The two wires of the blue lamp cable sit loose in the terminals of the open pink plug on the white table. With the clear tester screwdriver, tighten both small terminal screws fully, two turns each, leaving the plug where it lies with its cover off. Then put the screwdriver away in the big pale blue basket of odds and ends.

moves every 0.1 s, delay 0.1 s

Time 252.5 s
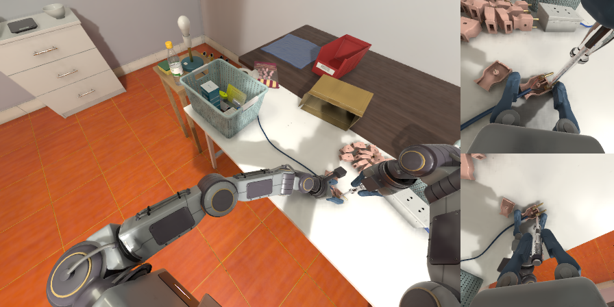C560 R594613284502600502533501406012e561560226 L596637288588546494493500400051e491593275

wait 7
L500500500500500500514
hold
hold
hold
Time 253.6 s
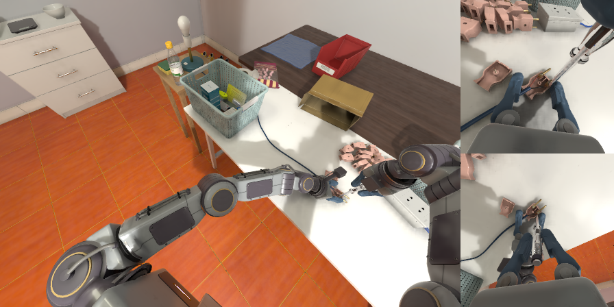C560 R594613284502600502533501406012e561560226 L596637288588546494493500400046e491593275

hold
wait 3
R500500500500499500500 L500500500500499500500
R501500500500497500500 L500500500500497500500
R501500500500494500500 L501500501500494500500
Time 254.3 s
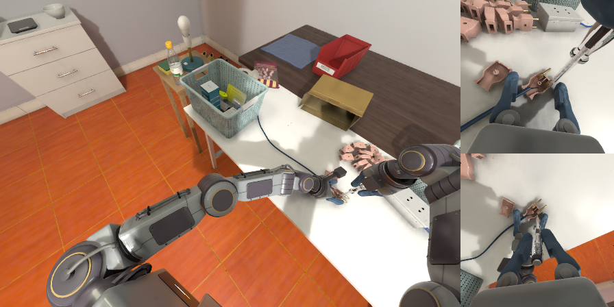C560 R594613284502600502533501406012e561560226 L596637288588546495494500400058e491593275

R502500500500491500500 L502500501500490500500
R503500500500489500500 L503500501500486500500
R503500500500488500500 L503500500500484500500
R503500500500489500500 L502500500500486500500
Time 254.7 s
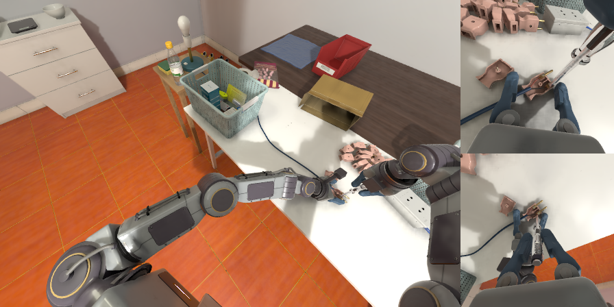C560 R595613284501600502542501409012e562561226 L596638288588546504504500400058e491591275

R502500501500491500500e501501500 L501500500500489500500
R501500501500494500500 L501500501500493500500
hold
R500500500 L500500500
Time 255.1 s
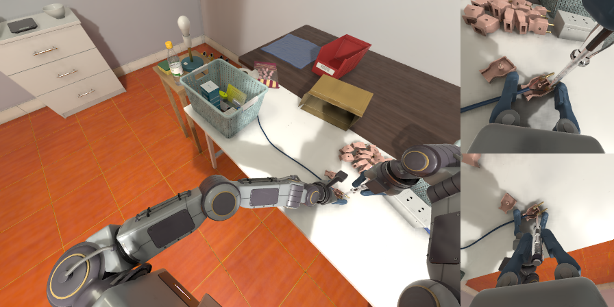C560 R596613284501600502552501414012e563562226 L597638289587546516518500402058e492590273

hold
L500500500500500501494
hold
hold
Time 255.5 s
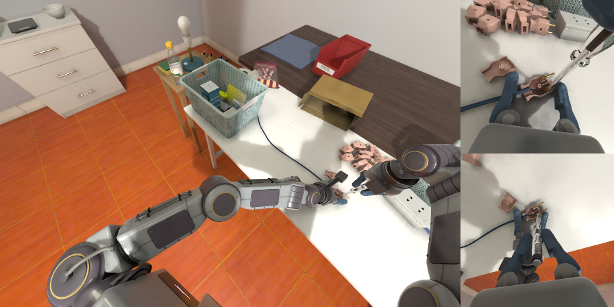C560 R596613284501600502553501415012e563562226 L597638289587547517519500402058e493590273

L500500500500500500500
hold
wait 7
L500500500500500500506
R500499500500500499500
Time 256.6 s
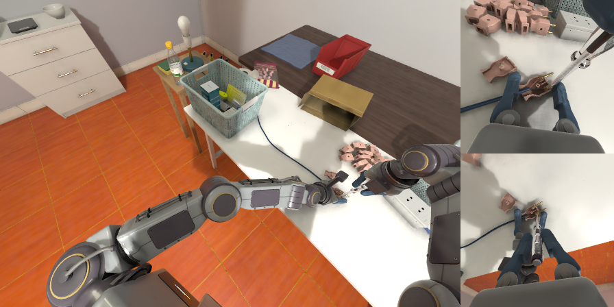C560 R596613284501600502552501415012e563562226 L597638289587547517519500402052e493590272

R500498500501500499500 L499498500
R500497499 L499496499
R500497499501500499500 L499493499500501500500
R500497499501499499500 L499491498500504500500
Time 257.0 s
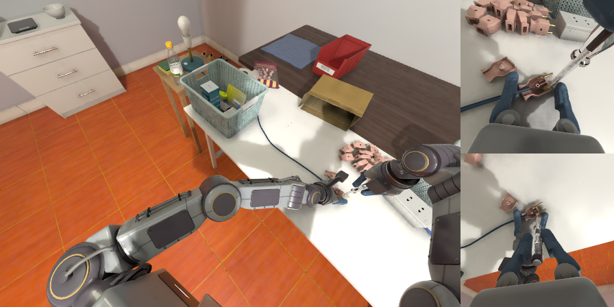C560 R596612284502600503552501415012e562561226 L597637289587547517519500402058e492589273

L500491498500508500500
R500497500502500499500 L500493498500510500500
L501496498500510500500
L501498498500508500500
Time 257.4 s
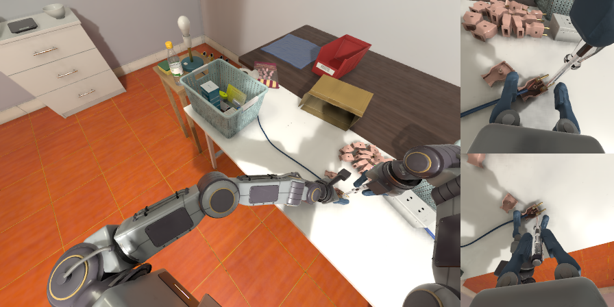C560 R596611284503600504553502415012e561559225 L597634288588547511512500401058e492587274

hold
R500499500
L500499500
hold
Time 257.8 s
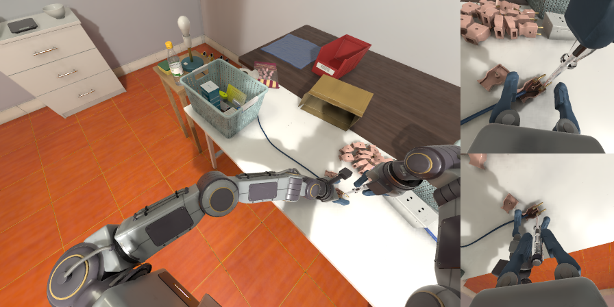C560 R596611283504600505553503415012e561559225 L597634287588547505505500400058e491588275

hold
R499500501 L499500501
R495500505500499500500 L496500505 B500498497
R490500511500498500500 L490500511500499500500 B499494492
R487500515500497500500 L487500516500498500500 B499492488
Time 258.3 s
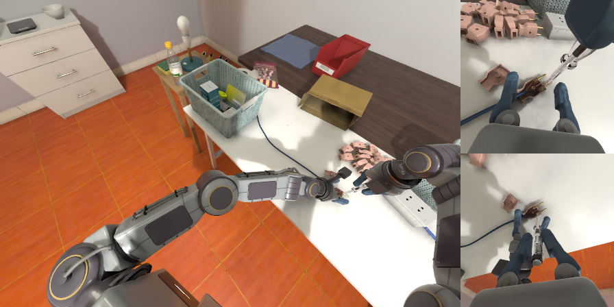C560 R595611284504600505553502415012e561559225 L596634288588547505505500400058e491588275

R487500515500497500500 L486500516500497500500 B498492488
R488500513 L489500513 B499494491
R492500509 L492500508
hold
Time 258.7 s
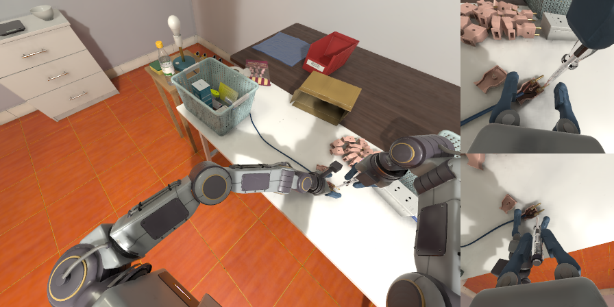C560 R591610288503600505556502417012e560561227 L592633292588547508509500400058e487585279

hold
hold
hold
L501501500500502500490
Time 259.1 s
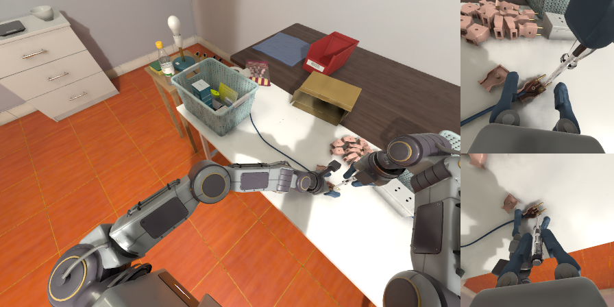C560 R590610289503600505556503417012e560562227 L591633293588547508509500400058e487584279

L501501500500504500500
L503503500500507500500
L504504500500510500500
L506505500500511500500
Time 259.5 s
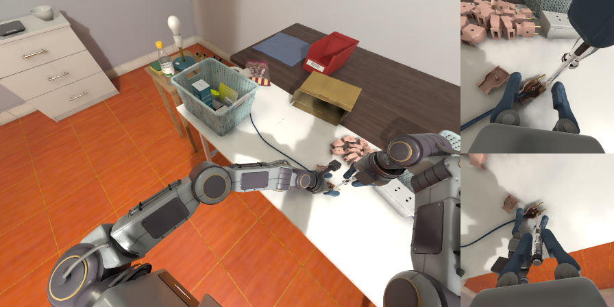C560 R590610289503600505556503417012e560562227 L592634293588547503503500400048e487586279

L505506500500511500500
L503507500500508500500
L501507500500505500500
L500506500
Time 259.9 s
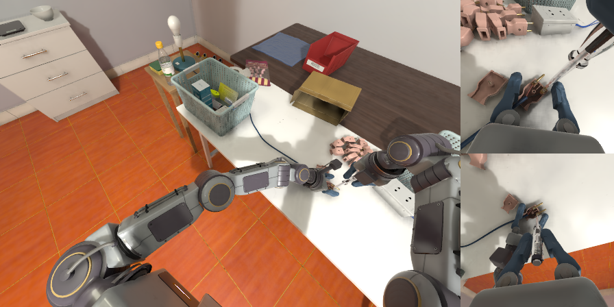C560 R590610289503600505556502417012e560562227 L593636293588547493492500400048e489592277

L500504500
hold
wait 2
L500500500500500500487
hold
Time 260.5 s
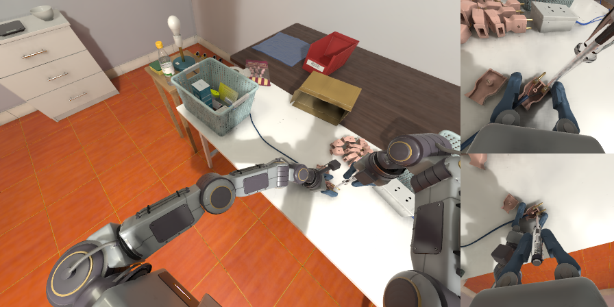C560 R590610289503600505556503417012e560562227 L593637293588547492490500400048e490595276

hold
hold
hold
hold
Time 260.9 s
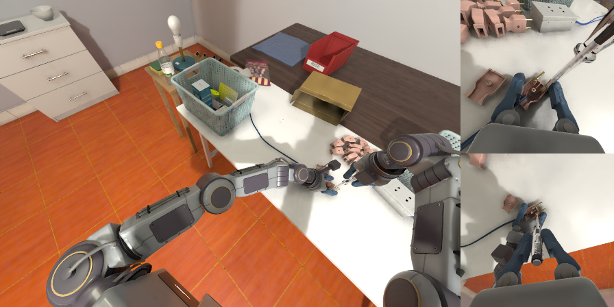C560 R590610289503600505556503417012e560562227 L593637293588547492490500400039e490595276

hold
L500501500500500500496
hold
hold
hold
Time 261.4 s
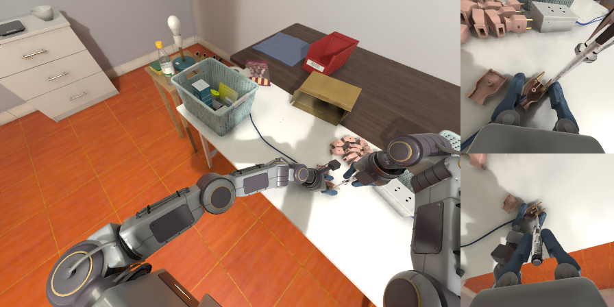C560 R590610289503600505556503417012e560562227 L593637293588547492490500400038e490595276

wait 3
R500501501 L500501500500500500492
R500502501500499500500
R500504501500498500500
R500505501500498500500
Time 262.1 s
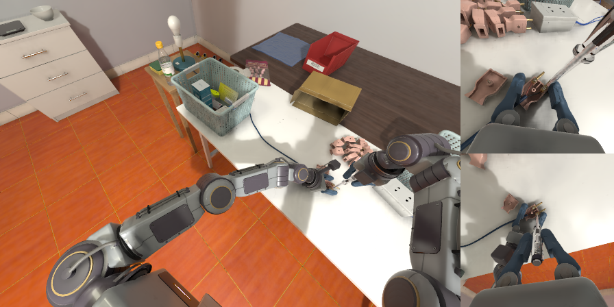C560 R590611289503600505557503418012e560563227 L593637293588547491490500400038e490595276

R500505501500498500500
R500504501
hold
R500501501
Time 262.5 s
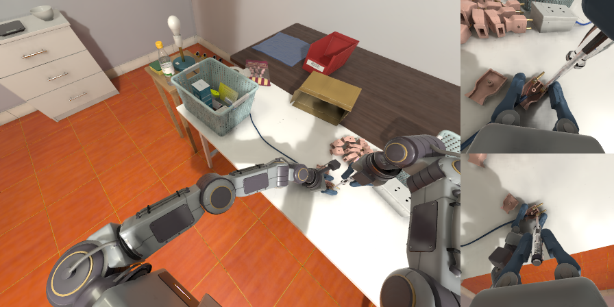C560 R590612290503600505558503419012e561564228 L593637293588547492490500400038e490595276

hold
hold
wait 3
R499501500500501500500
R499502499500502500500
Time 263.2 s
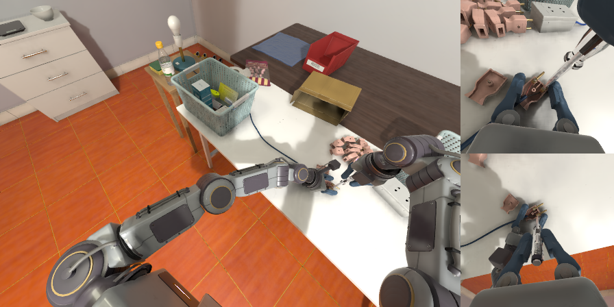C560 R590613290503600505558503419012e561564228 L593637293588547491490500400038e490595276

R499502499500498500500
R500501499500495500500
R500501500500499500500
R501501500500505500500
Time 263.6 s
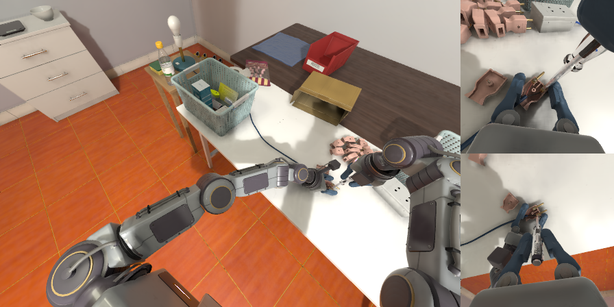C560 R590613290503600506560503420012e560563228 L593637293588547491490500400038e490595276

R500501500500502500500
R500501500499496500500
R500501500500498500500
R500501500500504500500
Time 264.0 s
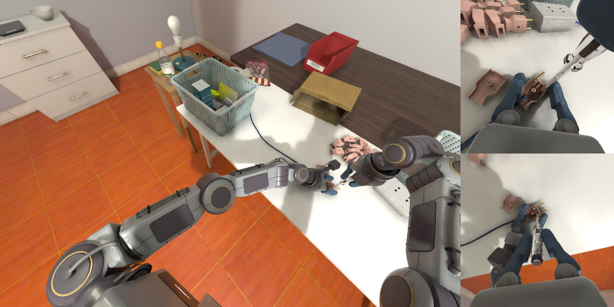C560 R590613290503600505560502420012e560564228 L593637293588547491490500400038e490595276

R500501500500504500500
R500502500500500500500
hold
R500502500
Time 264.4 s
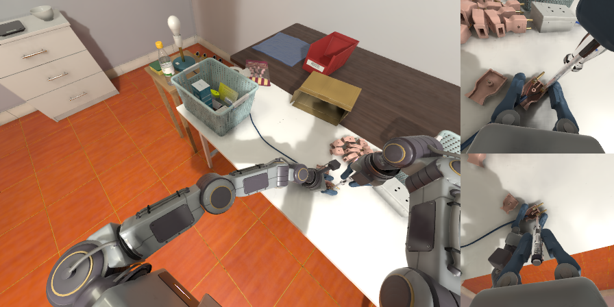C560 R590613290503600505558503419012e560564228 L593637293588547491490500400038e490595276

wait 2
R500501500
hold
R500501500500497500500
R500501500500494499500
R500501500500499500500
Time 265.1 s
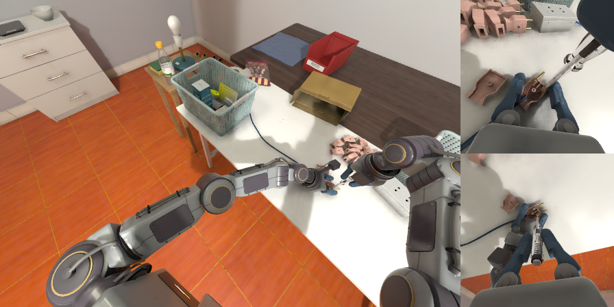C560 R590613290503600506560503420012e560564228 L593637293588547491490500400038e490595276

R500501500500505500500
R500501500500502500500
R500501500499496500500
R500501500500498500500
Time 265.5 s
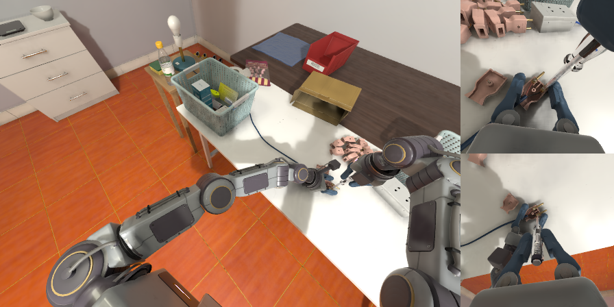C560 R590613290503600506559503420012e560563228 L593637293588547491490500400038e490595276

R500501500500504500500
R500500500500504500500
R500500500500500500500
hold
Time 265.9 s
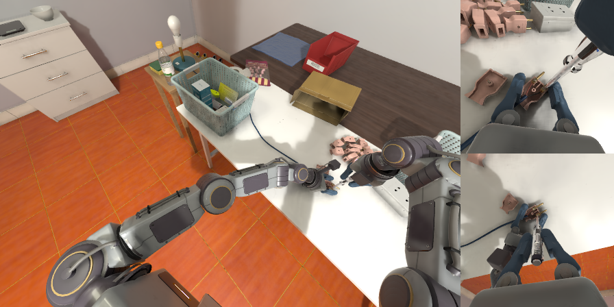C560 R590613290503600505558502419012e560564228 L593637293588547491490500400038e490595276

R500501500
hold
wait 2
R500501500500512500500
R501501500501526501500
